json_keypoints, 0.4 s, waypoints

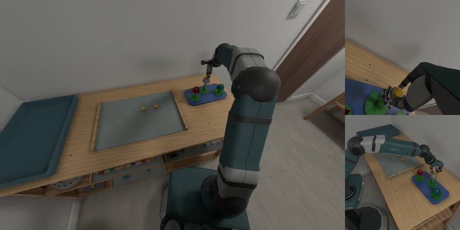R 731 10 149, 0 0 -100, 100 -1 0, 12, tips 14 26 125, 16 61 126, 7 45 70. Camera 14 181 615, 60 6 -80, 10 -99 0
{"arm": {"points": [730.8, 10.2, 269.1, 715.0, 10.3, 149.1, 746.9, 10.1, 149.2], "thumb": [13.8, 25.9, 124.5], "index": [16.0, 60.9, 125.8], "middle": [6.5, 44.8, 69.7]}}

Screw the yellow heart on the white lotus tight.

{"arm": {"points": [730.8, 10.6, 269.0, 714.1, 10.9, 149.0, 747.9, 10.6, 149.0], "thumb": [4.0, 25.8, 124.4], "index": [26.5, 61.5, 125.6], "middle": [6.5, 44.7, 68.8]}}
